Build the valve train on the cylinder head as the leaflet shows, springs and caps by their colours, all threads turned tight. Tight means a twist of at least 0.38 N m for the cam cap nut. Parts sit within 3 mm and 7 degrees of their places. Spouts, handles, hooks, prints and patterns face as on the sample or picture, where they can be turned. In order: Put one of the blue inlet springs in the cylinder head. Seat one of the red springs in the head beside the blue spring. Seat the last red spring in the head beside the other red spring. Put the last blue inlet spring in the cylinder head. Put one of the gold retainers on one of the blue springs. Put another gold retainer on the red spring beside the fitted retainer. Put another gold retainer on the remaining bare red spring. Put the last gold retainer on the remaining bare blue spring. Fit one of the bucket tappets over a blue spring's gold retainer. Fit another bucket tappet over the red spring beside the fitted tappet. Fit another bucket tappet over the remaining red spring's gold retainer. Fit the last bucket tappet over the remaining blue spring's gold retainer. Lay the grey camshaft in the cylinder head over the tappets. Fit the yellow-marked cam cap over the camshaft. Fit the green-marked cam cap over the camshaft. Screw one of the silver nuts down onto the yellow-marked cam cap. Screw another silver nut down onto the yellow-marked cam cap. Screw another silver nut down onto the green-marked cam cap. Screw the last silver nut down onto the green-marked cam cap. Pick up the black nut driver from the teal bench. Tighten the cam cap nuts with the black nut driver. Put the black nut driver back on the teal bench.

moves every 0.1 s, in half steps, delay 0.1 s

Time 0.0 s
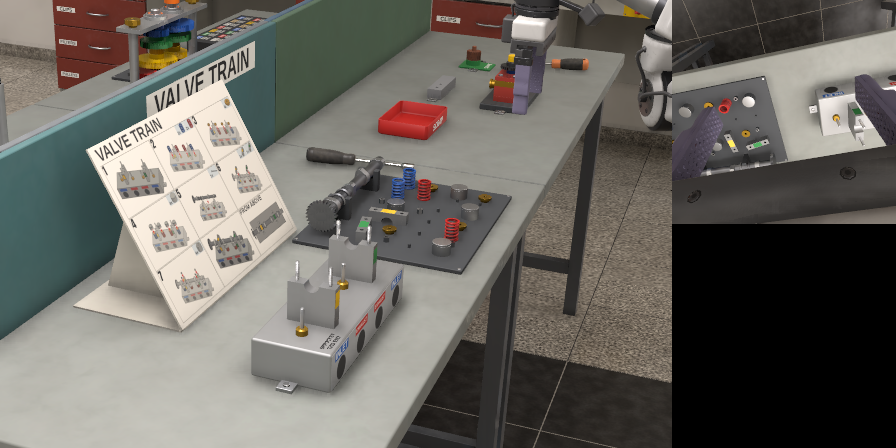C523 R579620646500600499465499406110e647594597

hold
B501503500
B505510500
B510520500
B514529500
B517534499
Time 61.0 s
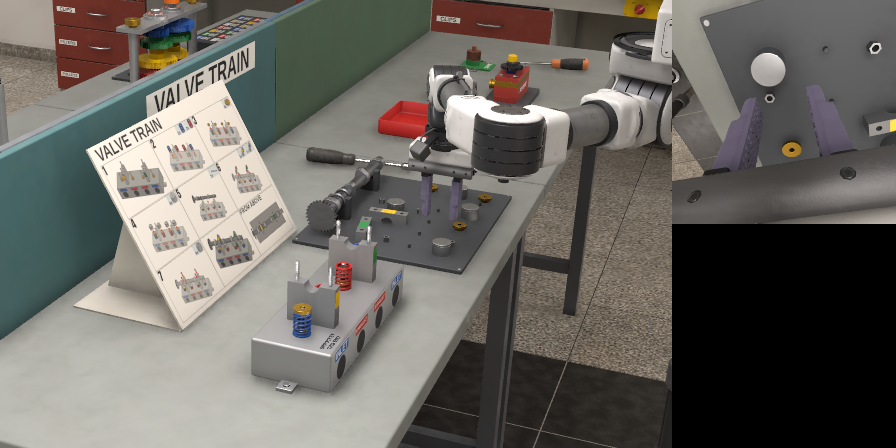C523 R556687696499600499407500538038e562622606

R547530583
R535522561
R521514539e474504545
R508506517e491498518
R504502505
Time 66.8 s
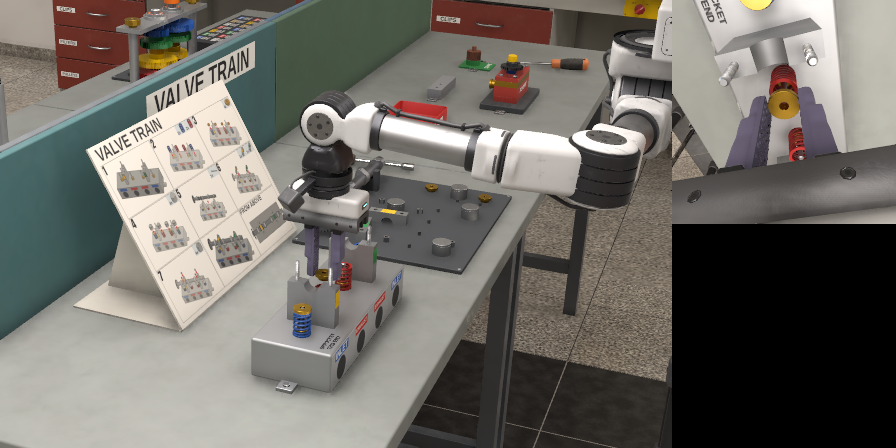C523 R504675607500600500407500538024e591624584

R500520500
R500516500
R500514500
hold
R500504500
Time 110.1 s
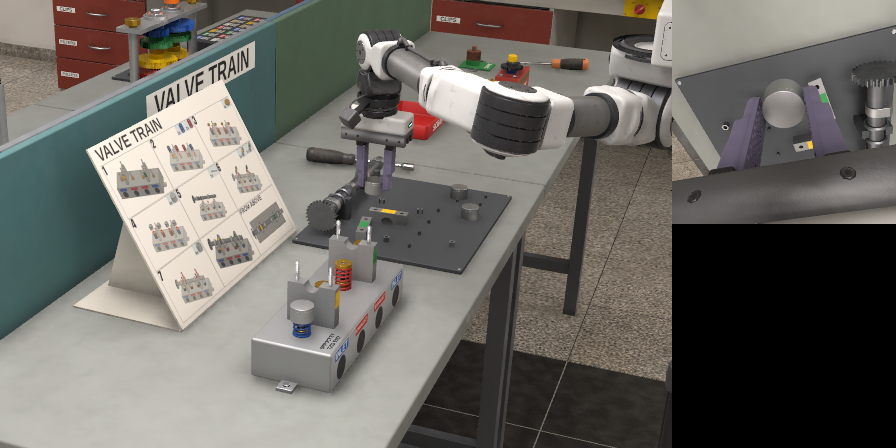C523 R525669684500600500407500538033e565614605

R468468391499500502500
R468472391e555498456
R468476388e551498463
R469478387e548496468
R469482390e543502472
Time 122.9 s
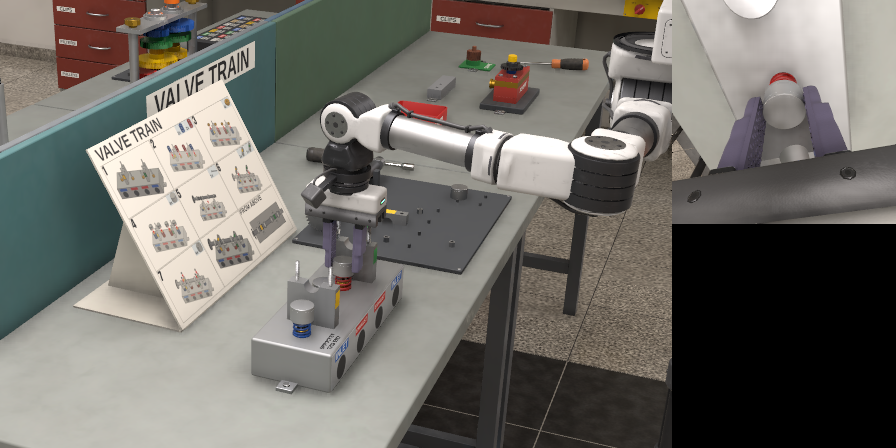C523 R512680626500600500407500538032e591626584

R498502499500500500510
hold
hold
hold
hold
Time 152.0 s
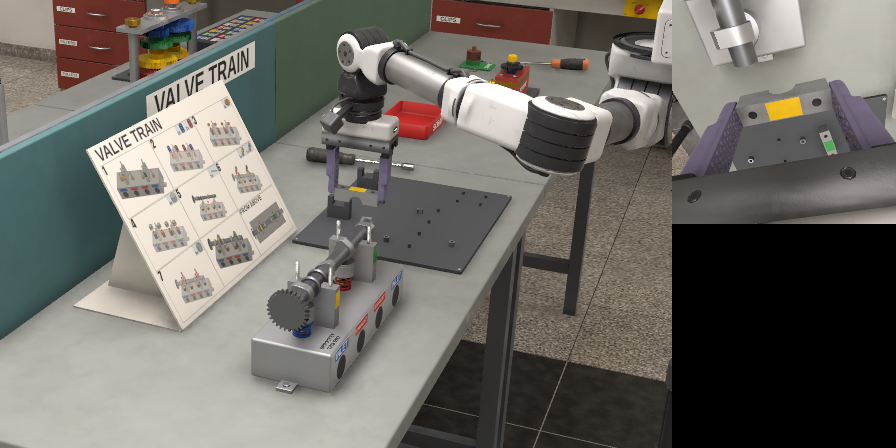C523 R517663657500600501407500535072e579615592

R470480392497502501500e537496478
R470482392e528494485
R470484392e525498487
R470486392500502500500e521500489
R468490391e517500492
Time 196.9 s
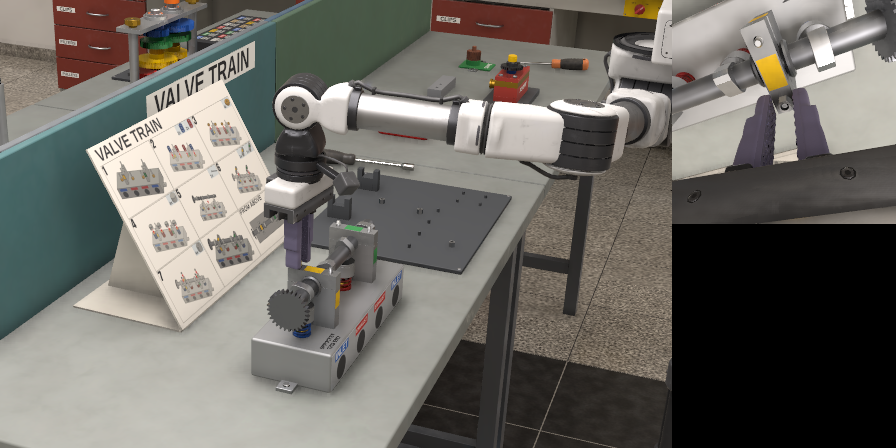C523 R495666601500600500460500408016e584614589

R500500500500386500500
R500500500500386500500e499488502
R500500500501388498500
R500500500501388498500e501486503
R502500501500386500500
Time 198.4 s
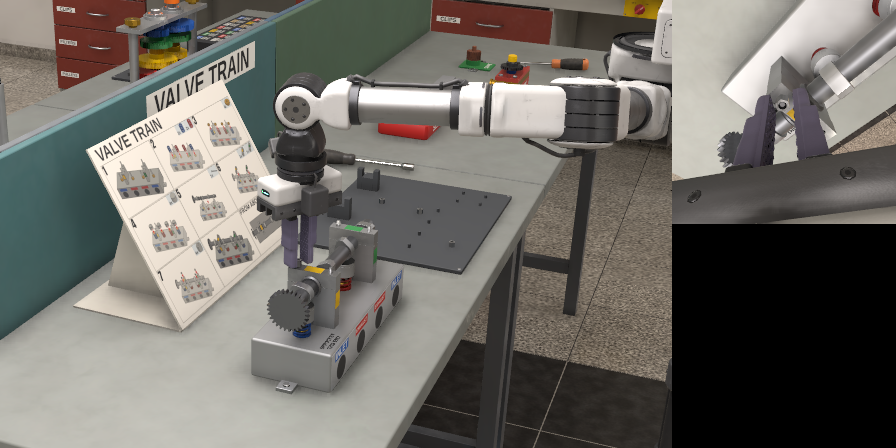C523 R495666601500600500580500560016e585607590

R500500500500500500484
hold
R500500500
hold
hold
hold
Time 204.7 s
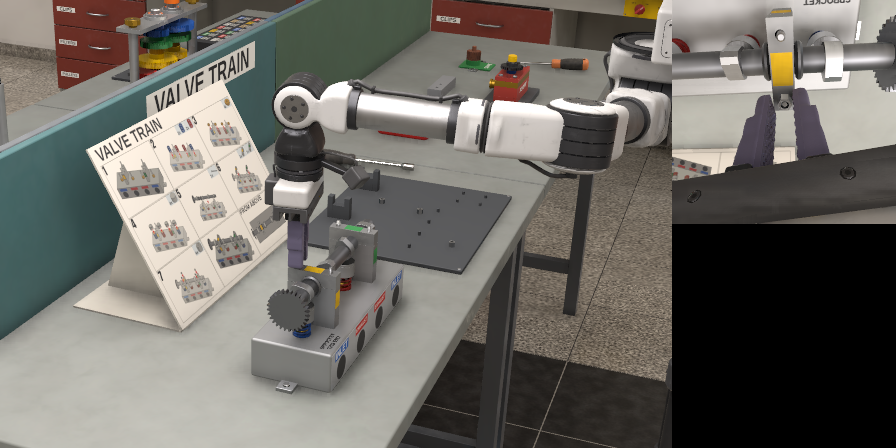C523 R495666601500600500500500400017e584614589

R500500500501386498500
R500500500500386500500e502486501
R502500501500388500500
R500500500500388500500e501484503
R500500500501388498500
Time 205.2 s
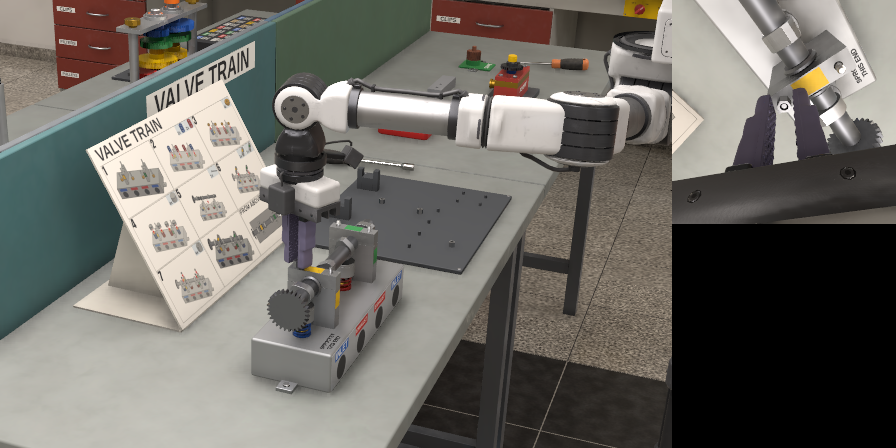C523 R495666601500600500578500438017e585612589

R500500500501386498500
R500500500500386500500e501484503
R500500500498390499500
R500498500500410500500
R500500500500434500500
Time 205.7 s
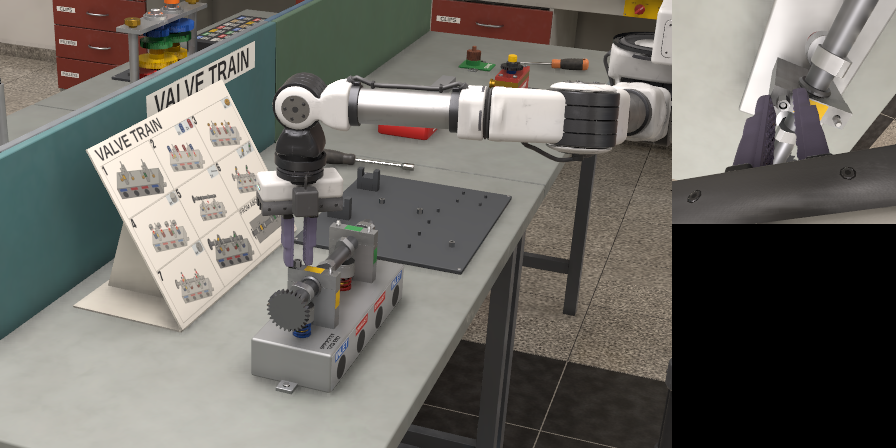C523 R495666601500600500595500533017e585608590

R500500500500464500500
R500500500
hold
R500500500500500500484
hold
hold
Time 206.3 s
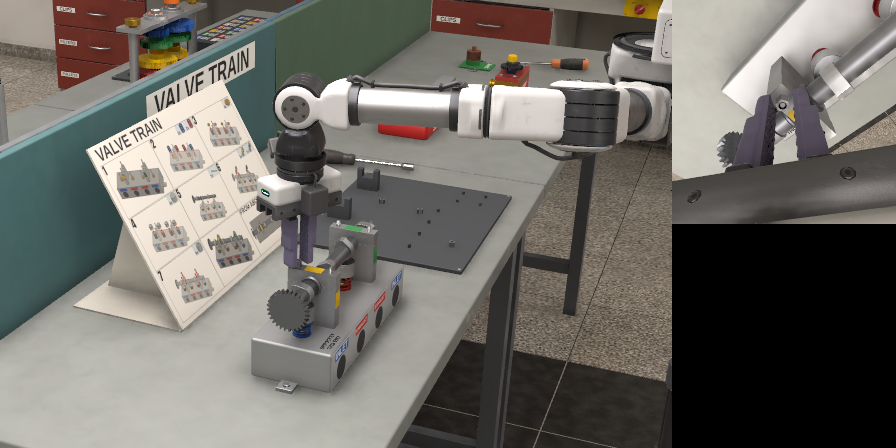C523 R495666601500600500580500560017e585608590

hold
hold
hold
R502500501501504498500
R502500501501524498500e499498502
R502500501500548500500
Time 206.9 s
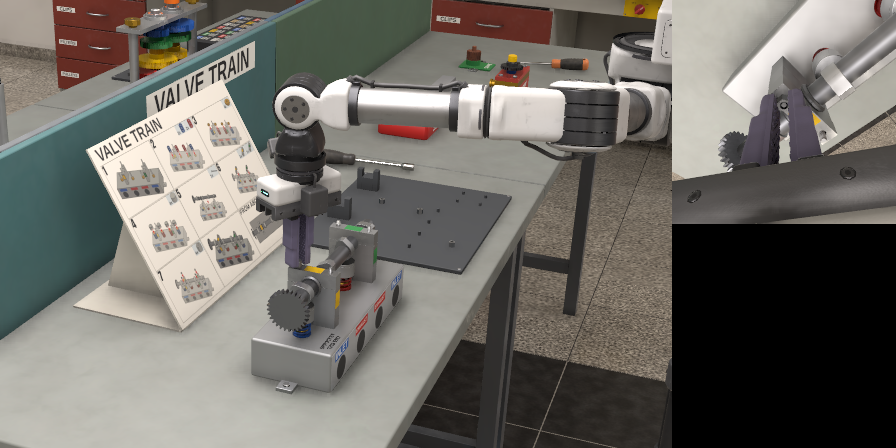C523 R495666601500600500580500559010e585608590

R502500501500576500500
R502500501500600500500e499512497
R502500501500612500500
R502500501500614500500e499512497
R502500501500614500500
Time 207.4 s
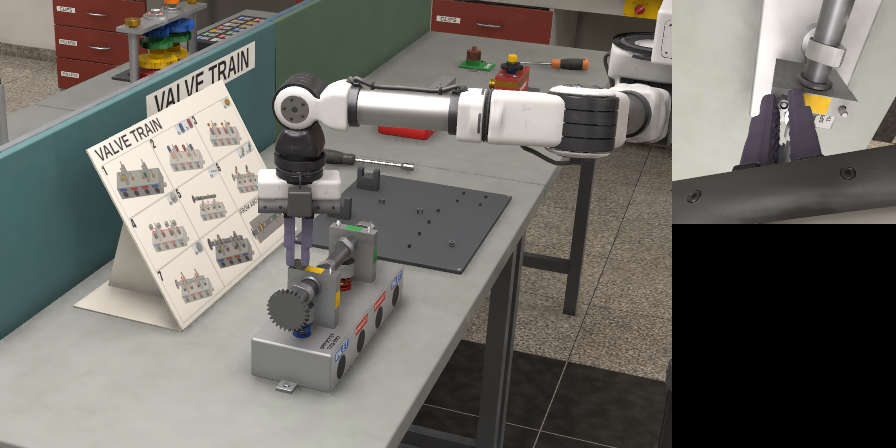C523 R495666601500600500599500484010e584611590

R502500501500614500500e501506498
R502500501500612500500
R502500501500612500500
R502500501500614500500e498508499
R502498501500614500500
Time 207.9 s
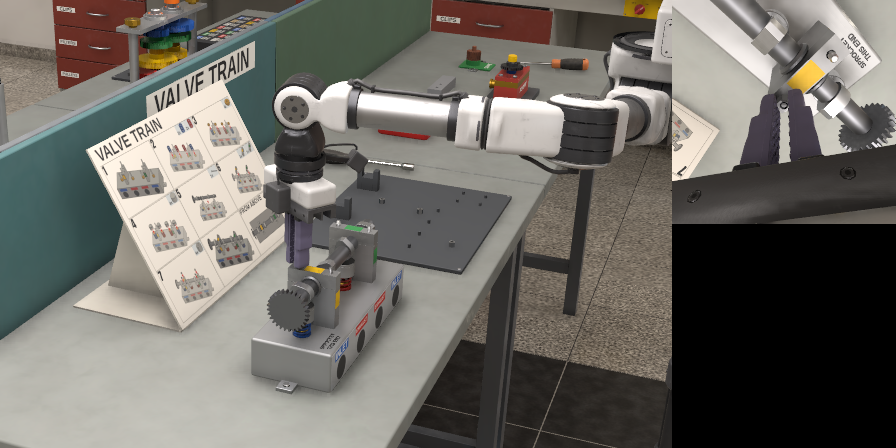C523 R495666601500600500540500408009e584613589

R502498501500614500500
R502498501500614500500e498510499
R502498501500614500500
R502498501500614500500e500502500
R502498501500612500500
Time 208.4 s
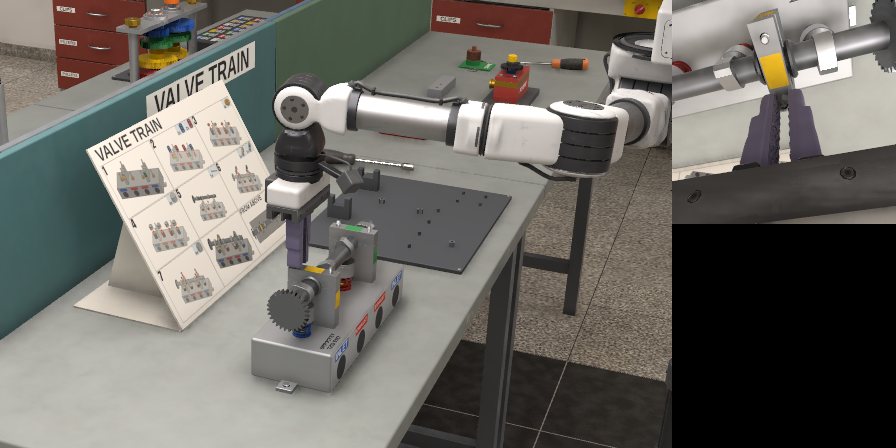C523 R495666601500600500452500412009e584615589

R502498501500612500500
R502498501500614500500e498508499
R502498501500614500500
R502498501500614500500e500502500
R502498501500614500500
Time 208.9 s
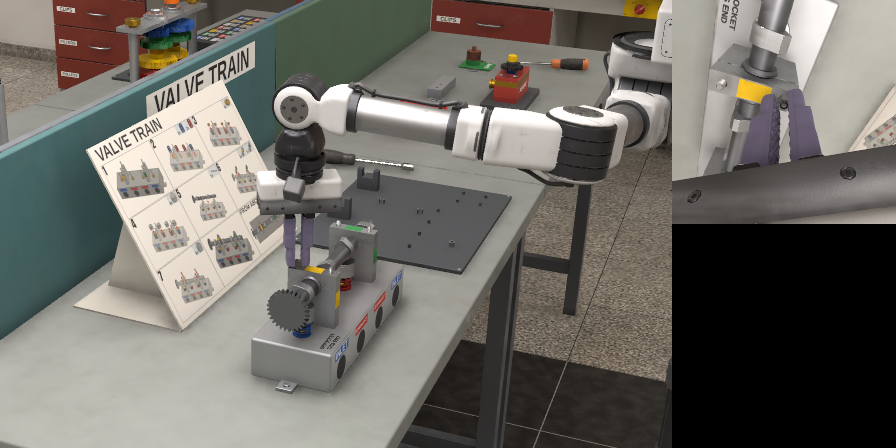C523 R495666601500600499400500504009e584618589

R502498501500614500500e500500500
R502498501500614500500
R502498501502614501500
R502498501500608500500e500502500
R502498501500590500500
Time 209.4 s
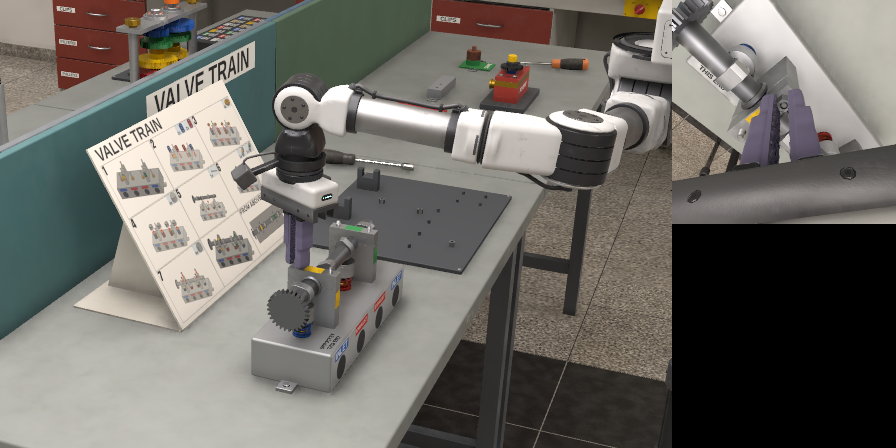C523 R495666601500600500442500581010e584619589

R500500500500500500500
hold
hold
hold
hold
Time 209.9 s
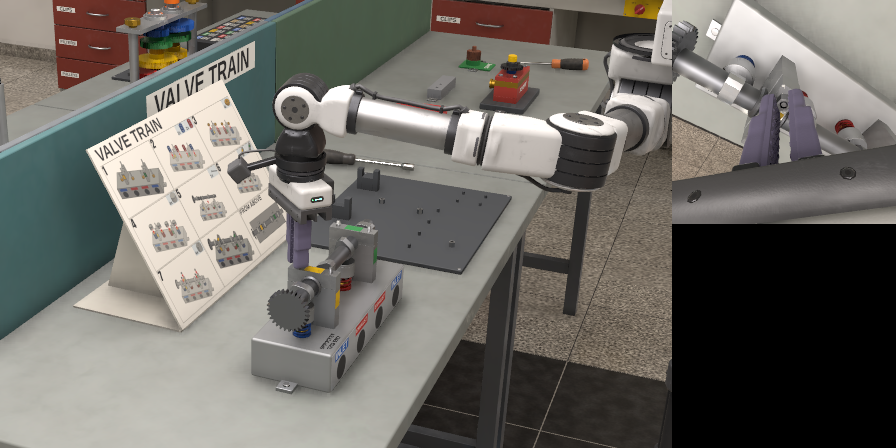C523 R495666601500600500458500591010e584619589

R500500500500500500510
R500500500500500500507
hold
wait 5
R500502500
hold
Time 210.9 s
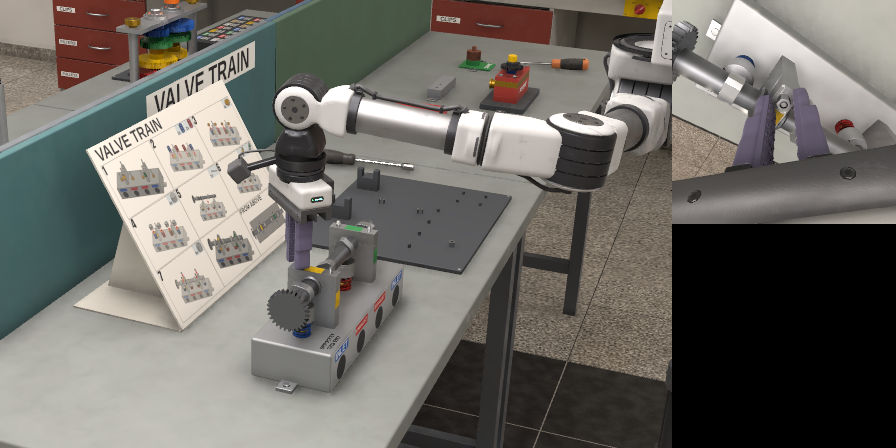C523 R495666601500600500458500591017e584619589

R500502500
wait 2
R502488501
R504476505
R518466525500498500500e512478496
R533468549500492500505e520480491
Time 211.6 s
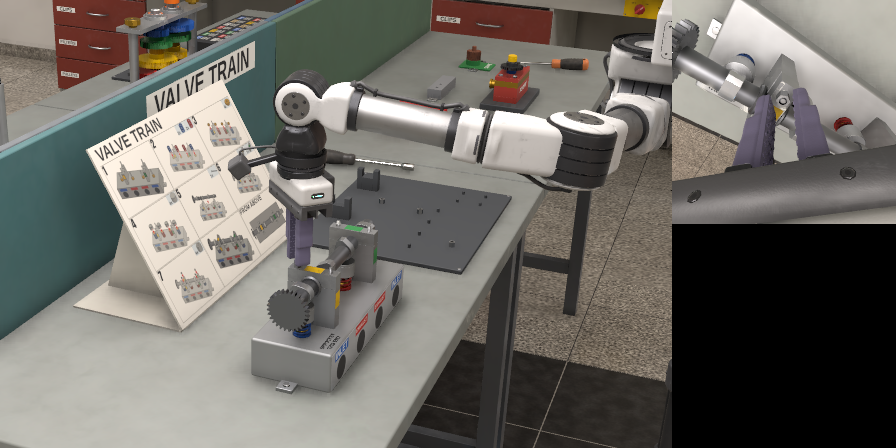C523 R496663602500600500458500591017e585617588

R548478567500482500500e526482488
R553490575500470500500e526488488
R549496570501464498500
R540500560501462498500
R537504551501460498500
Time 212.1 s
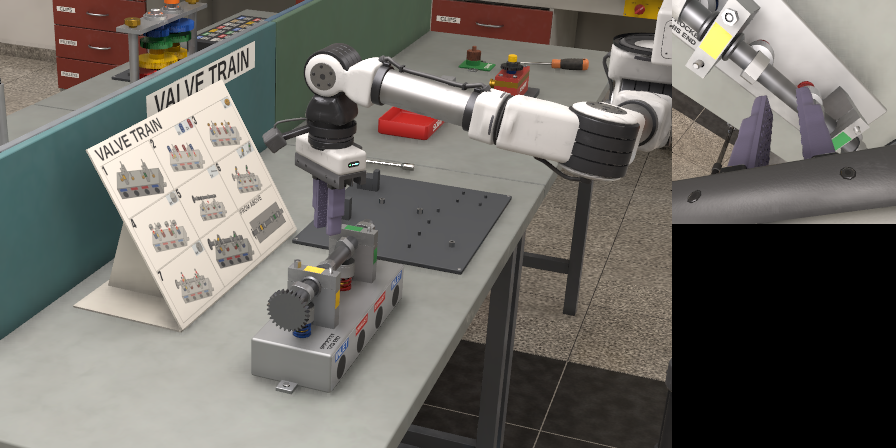C523 R506660617499600499442500581022e590615586

R533506549503460499500e512492496
R533506549503460499500e512492496
R534506547501460498500
R534506547500460500500
R533508546500460500500
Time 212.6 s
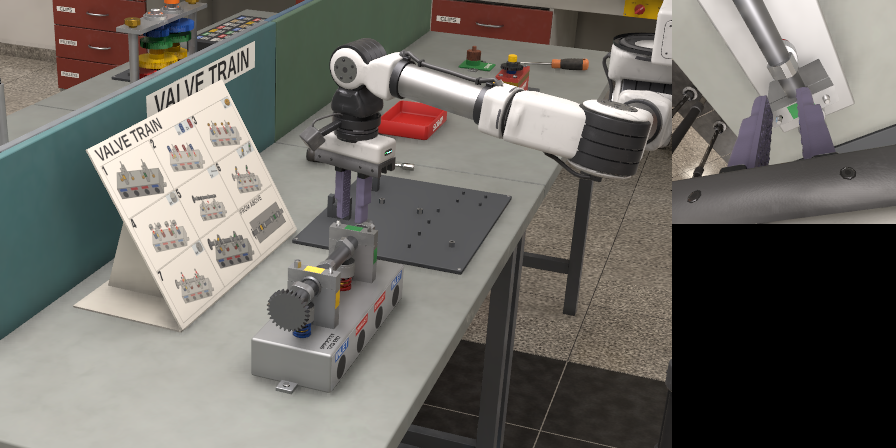C523 R515661630500600500417500556022e593613585

R533508546501460498500e502490501
R532510548501460498500e502486501
R533510549501460498500
R533510549501460498500
R533510549500460500500
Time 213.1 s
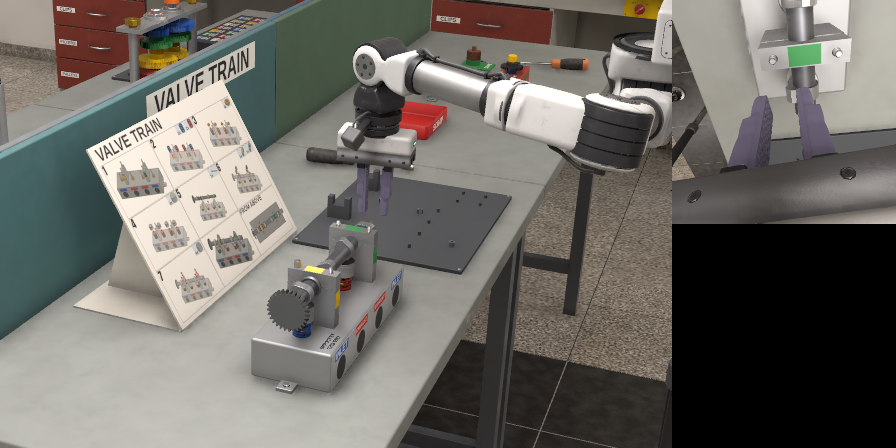C523 R525664643500600500402500519022e593611585

R533512546500460500500
R533512546501460498500e494484506
R534514547501460498500
R534514547501460498500
R533516549501460498500
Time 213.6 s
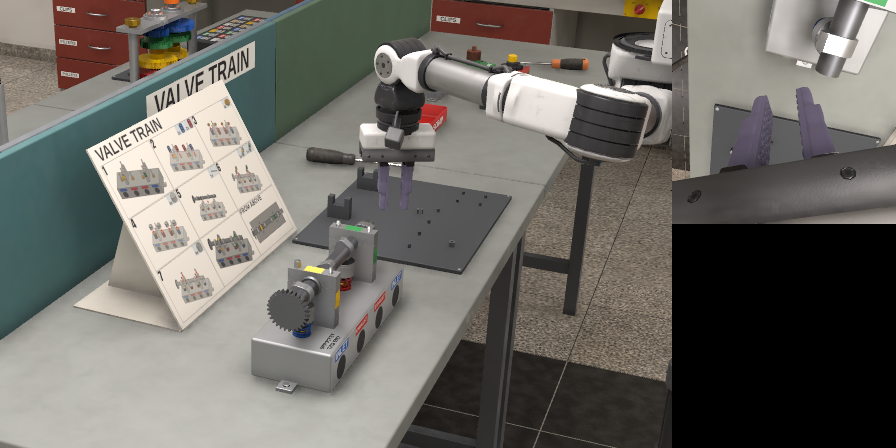C523 R532667654500600500401500487022e591608586

R532516548501460498500
R533516546500460500500e482486515
R534516547500460500500e481484516
R534518547501460498500e478486517
R534520547501460498500
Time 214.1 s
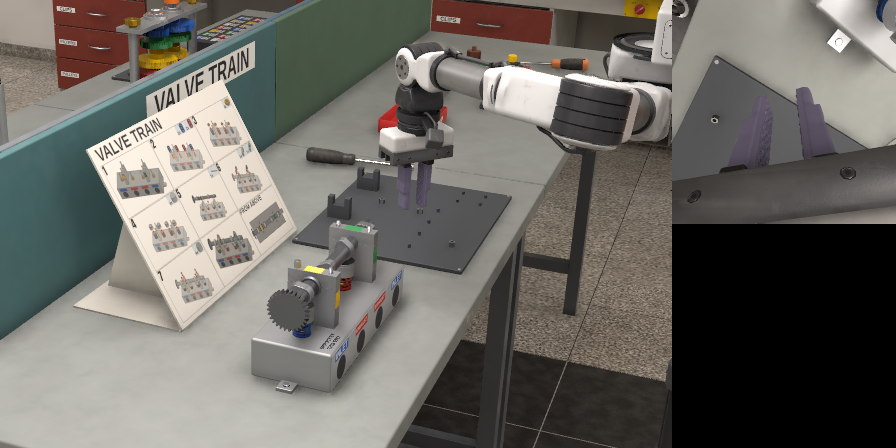C523 R541671667500600500412500453022e587606590

R534522547501460498500
R537526551500460500500
R539530555500460500500e459492531
R544540565501464498500e447498540
R550550571501470498500e435508552
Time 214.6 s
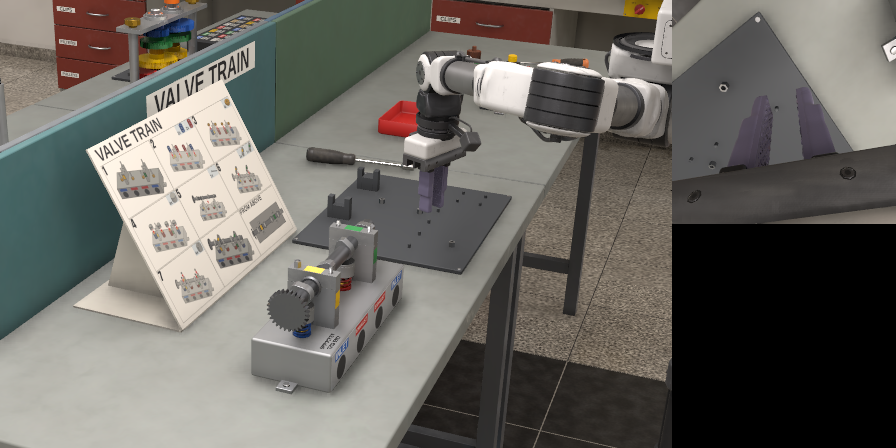C523 R550677680500600500434500425022e578603596

R550562568501480498500e431520559
R541566556500490500500
R526556535
R512538515
R502520504
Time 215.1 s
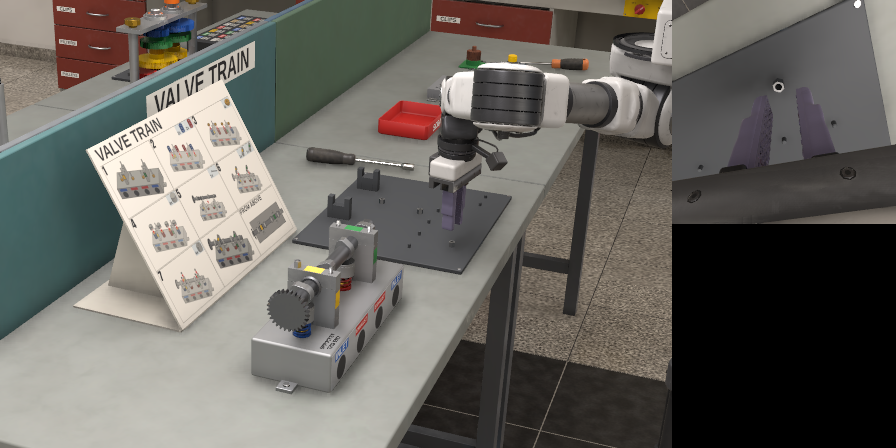C523 R560693695500600500447500416022e562609609

R500506500
hold
hold
R500514500
R501526503
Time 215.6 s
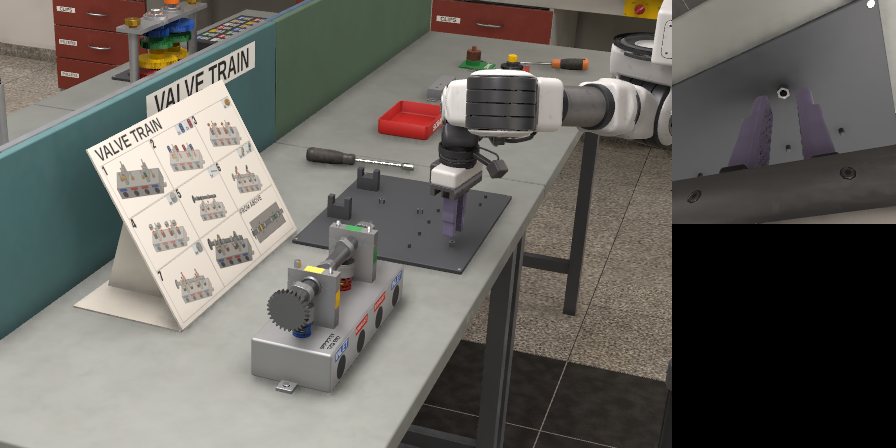C523 R561695695500600500446500416022e562610609

R501532503
R500526500
R500516500
hold
hold
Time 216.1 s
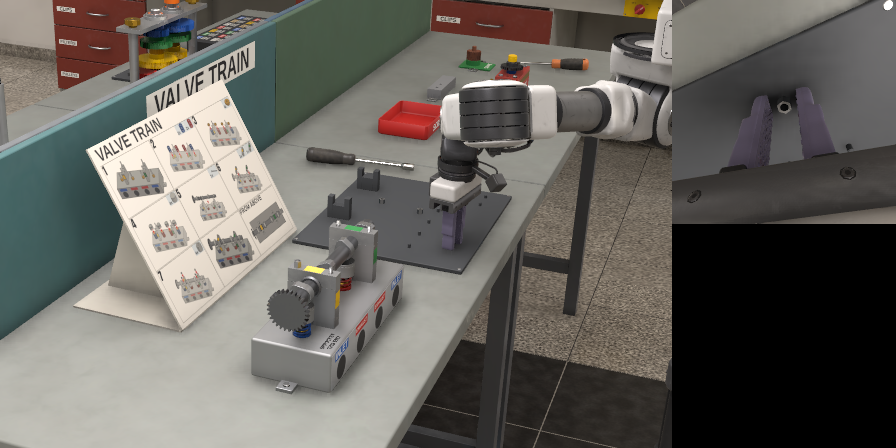C523 R561701696500600500446500416022e560614610

R500500500500500500478
hold
hold
hold
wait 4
R498486499e504484498
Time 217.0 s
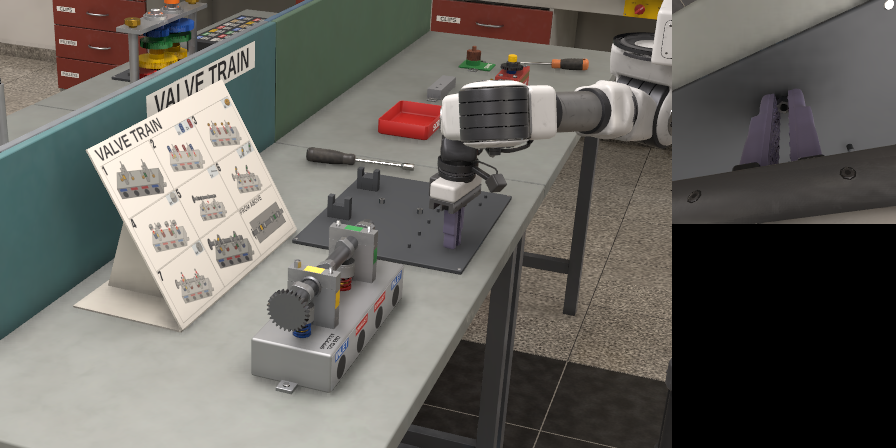C523 R561701696500600500446500416010e560614610

R497472493
R487452475500498500500
R474440454500494500500
R461436434500486500500
R456440423500476500500e581464442
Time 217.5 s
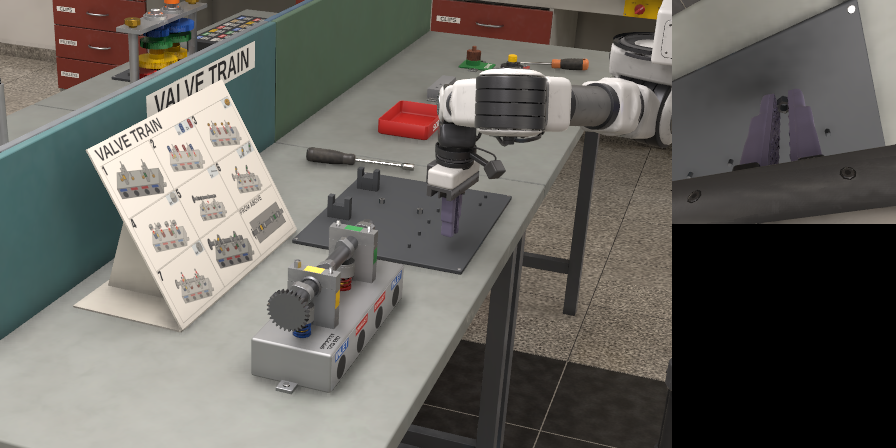C523 R558692691500600500448500415010e566608605

R457450424498468499500e575468450
R462460432498464499500e564476462
R464466440500462500500e554482470
R467468442500460500500e550482477
R467472442500460500500e545484481
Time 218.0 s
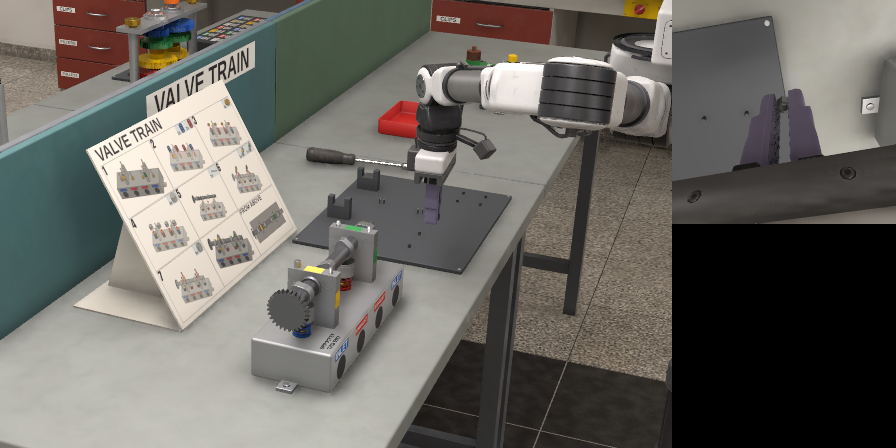C523 R547679671500600500477500403010e587600591

R467474442500460500500e539506479
R466474444498460499500e532524475
R469474443498460499500
R469474443498462499500
R469476443500462500500
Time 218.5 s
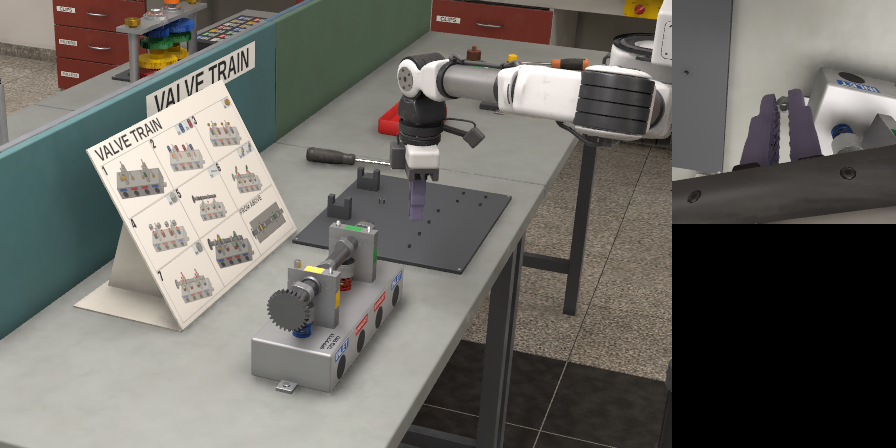C523 R539672656500600500513500401010e596602586

R469478443500460500500
R466478444499460502500e521484496
R467478442497462501500e520480498
R469478443500462500500e516484501
R469480443500460500500e512500496
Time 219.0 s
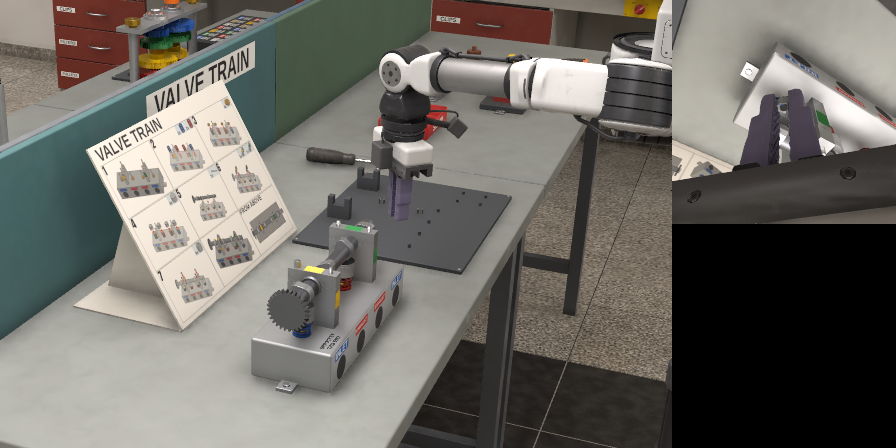C523 R532666643500600500543500410010e601599585

R467480442500460500500e505520491
R468482445500462500500e502522492
R469482443498462499500
R469482443498462499500
R467484442500460500500
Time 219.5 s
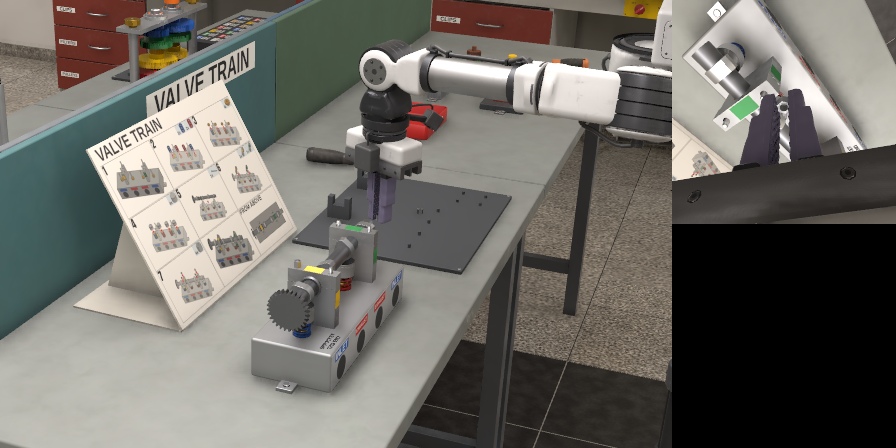C523 R524661628500600500572500430010e603601584

R467486442500460500500
R467486440497462501500e494488506
R462486432497462501500e489488507
R457488422500464500500e484496507
R455500416500474500500e478508505
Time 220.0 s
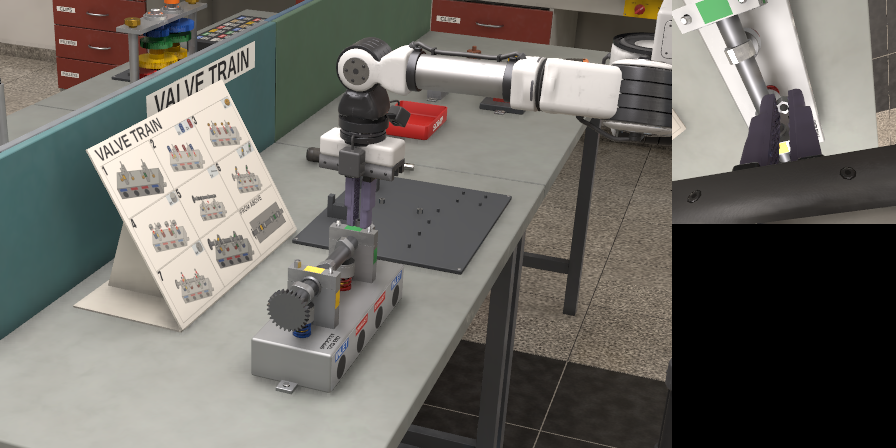C523 R515656613500600500591500459010e601599585

R457510422500484500500e476516504
R470520446
R486524473
R495516492
hold
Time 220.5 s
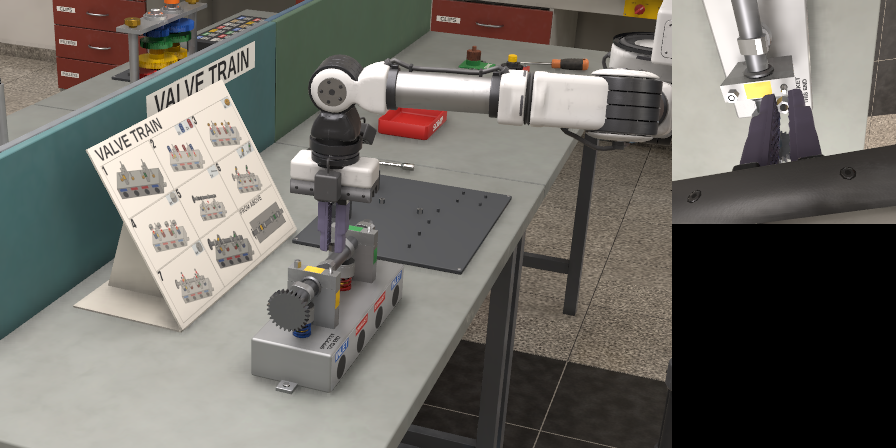C523 R507659597500600501596500472010e596603586

hold
hold
R500510500
R500522500
R500526500
R500522500
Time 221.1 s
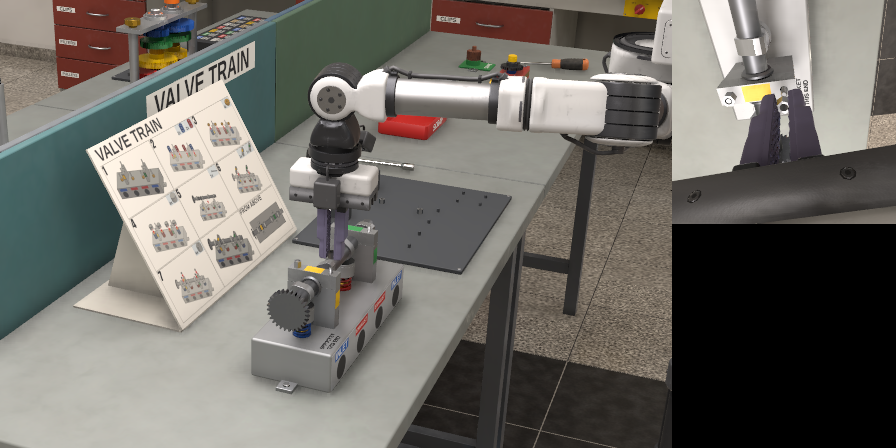C523 R507663596500600500596500472010e596605585

R500518500
R500516500
hold
hold
R500502500500522500500
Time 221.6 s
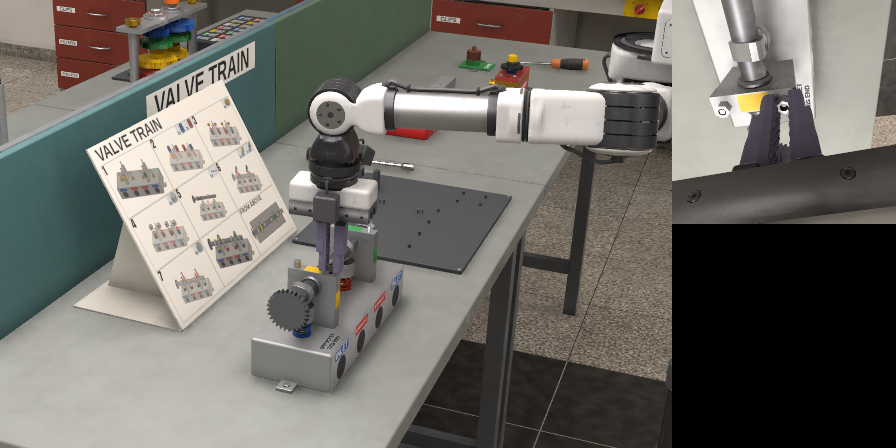C523 R507666596500600500596500472010e596607585

R500502500500546500500e500502500
R500502500499576502500
R500502500499596502500e502512497
R500502500500608500500
R500502500500610500500e499514497
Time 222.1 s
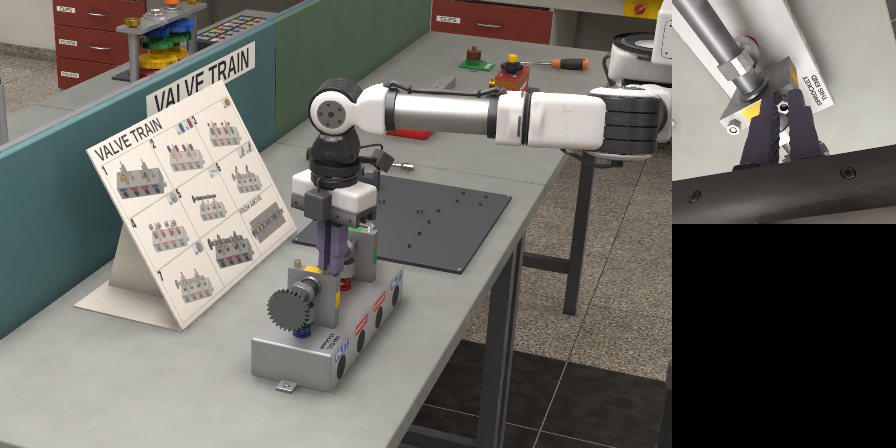C523 R507666596500600500572500431010e596608584

R500502500500610500500
R500502500500610500500e499514497
R499502502500610500500
R499502502502610501500e501512498
R499502502502610501500
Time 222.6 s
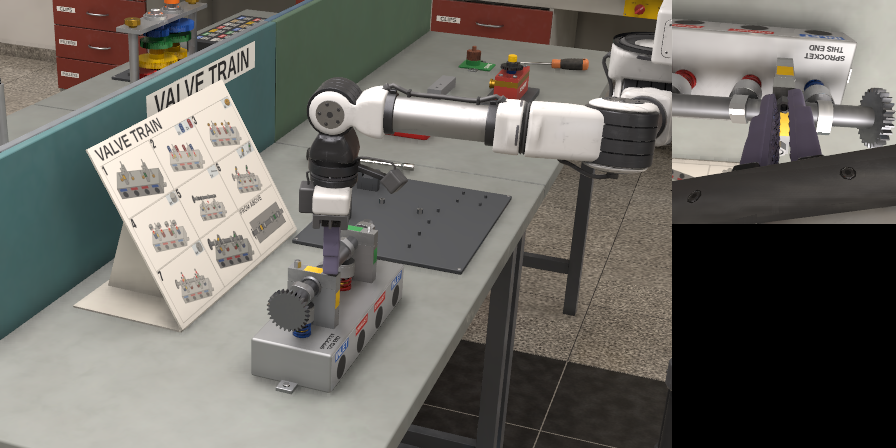C523 R507666596501600500473500404010e595613584

R500502500501610503500e499512497
R500502500499608502500
R500502500499608502500e501508498
R499500502500610500500
R499500502500610500500e500506500
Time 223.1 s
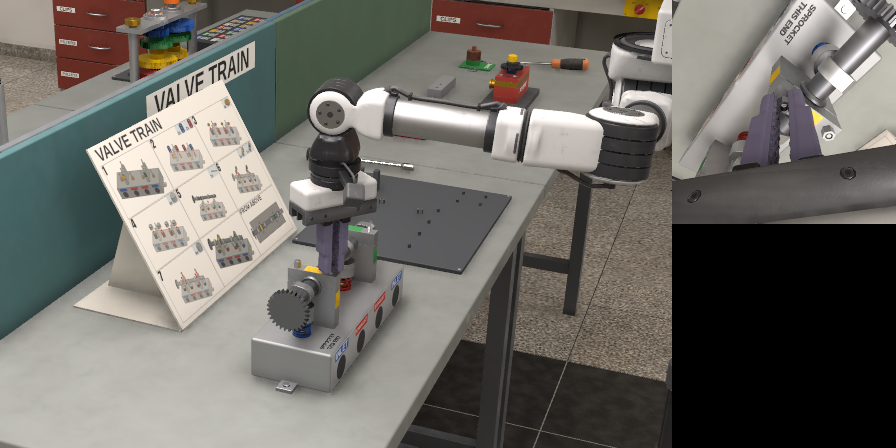C523 R507666596500600500409500459010e595615583

R499500502502610501500
R499500502502610501500e501510498
R499500502499610502500
R499500502499610502500e501508498
R499500502502608501500
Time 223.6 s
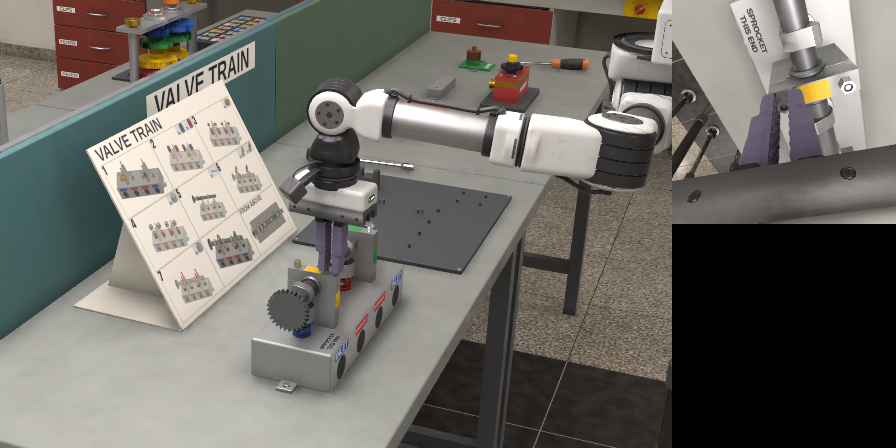C523 R507666596500600499421501561010e595618583

R500500500502606501500e500502500
R499500502502588501500
R499500502500564500500
R499500502500536500500
hold
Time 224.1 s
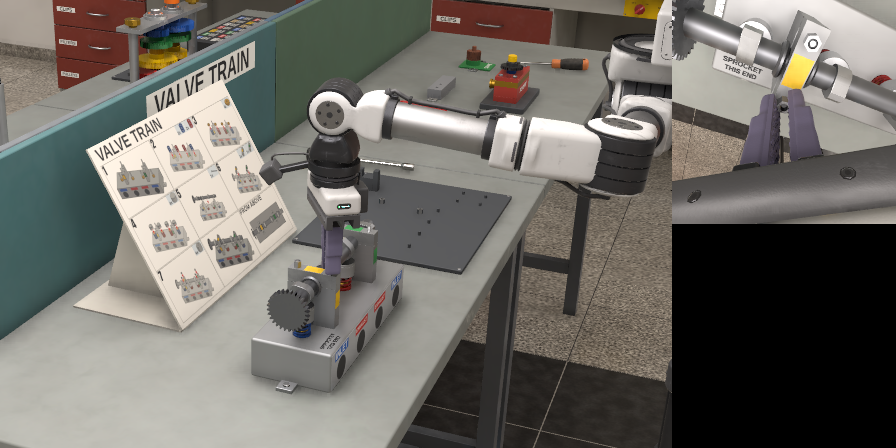C523 R507666596500600500484500599010e595619583

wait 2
R499500502500498500510
R499500502500498500507
hold
R499500502502500501500
R500500500
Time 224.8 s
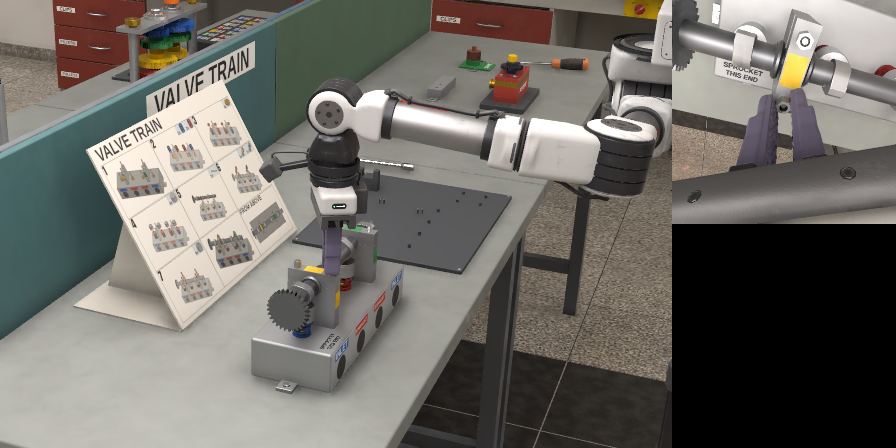C523 R506666597500600500487500599016e595619583

hold
R501500498500488500500
R500500500500468500500
R500500500500440500500e503494499
R500500500500412500500
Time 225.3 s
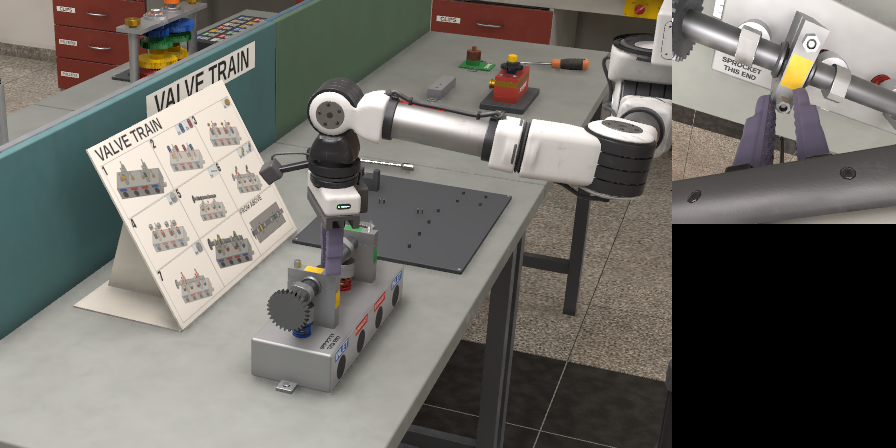C523 R507666596500600500472500596017e595620583

R500500500498396499500e502488501
R500500500501392498500
R500500500501390498500e502488501
R500500500500390500500
R500500500498390499500e502488501
